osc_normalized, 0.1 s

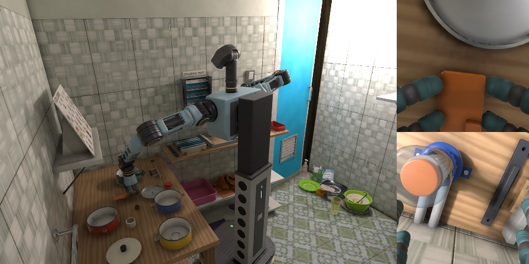R 302 -499 228, 0 0 -100, 0 100 0, 112, tips 18 -66 131, 19 66 131, -19 66 131, -19 -66 131. L 326 529 19, 0 0 -100, -98 22 0, 33, tips 19 24 110, 19 -24 110, -19 -25 110, -19 24 110. Base. Camera -751 1024 817, 67 -64 -37, -70 -71 -5

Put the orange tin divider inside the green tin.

[0.000, 0.000, 0.000, 0.000, 0.000, 0.000, -1.00, 0.000, 0.000, 0.000, 0.000, 0.000, 0.000, 0.000, 0.000, 0.000, 0.000, 0.000, 0.000, -0.002, -0.002, 0.003, 0.000, 0.000, 0.000, 0.68, 0.000, 0.000, 0.000, 0.000, 0.000, 0.000, 0.000, 0.000, 0.000, 0.000, 0.000, 0.000, 0.000, 0.000, 0.000]
